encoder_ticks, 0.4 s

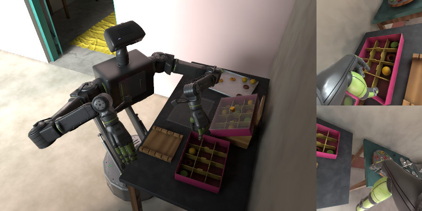R joints 98 64 -63 123 -100 97 -124, 424 -251 237, 0 0 -100, 100 0 0, 96, tips 15 -12 123, 21 106 124, 4 106 125, -13 107 122, -28 104 102. L joints 77 43 -66 119 57 -87 57, 476 115 112, 1 -1 -100, -97 23 -1, 33, tips 14 -14 125, 15 -80 125, 7 -43 74, -10 -41 63, -22 -39 59. Torso joints 330. Base. Camera 985 -504 1053, -58 44 -69, 61 79 -2
3165,2771,1329,3447,910,3154,636,96,15,-12,123,21,106,124,4,106,125,-13,107,122,-28,104,102,2923,2536,1293,3407,2694,1059,2698,33,14,-14,125,15,-80,125,7,-43,74,-10,-41,63,-22,-39,59,330,0,0,2048

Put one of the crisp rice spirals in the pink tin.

3165,2770,1329,3447,910,3154,636,96,15,-12,123,21,106,124,4,106,125,-13,107,122,-28,104,102,2907,2739,1373,3523,2799,1068,2653,33,14,-14,125,15,-80,125,7,-43,74,-10,-40,65,-21,-39,60,330,0,0,2048
